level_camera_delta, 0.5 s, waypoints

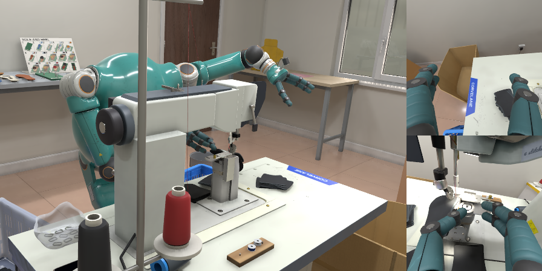R 40 404 1229, 66 30 -69, -66 -22 -72, 26, tips 0 -22 145, 12 21 146, -12 21 147. L 371 255 1446, 71 55 -44, -65 27 -71, 126, tips 0 75 145, 12 -74 147, -12 -74 147. Base. Camera 586, 2 29 96, 100 -6 0

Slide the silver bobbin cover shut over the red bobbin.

R478501474529505476500t500500500i500501500m500500500 L500500500 B500500500
